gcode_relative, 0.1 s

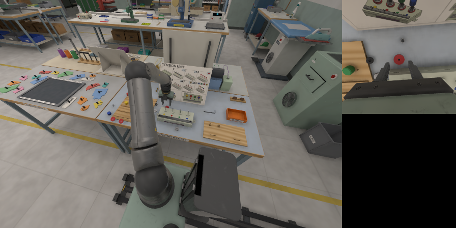R 158 -583 48, 0 0 -100, -100 -2 0, 51. Base. Camera -48 76 736, 16 -62 -77, -97 -25 0

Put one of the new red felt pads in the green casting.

G91 G1 X-0.4 Y-0.5 Z-8.7 A0.0 B0.0 C0.0 S51.8
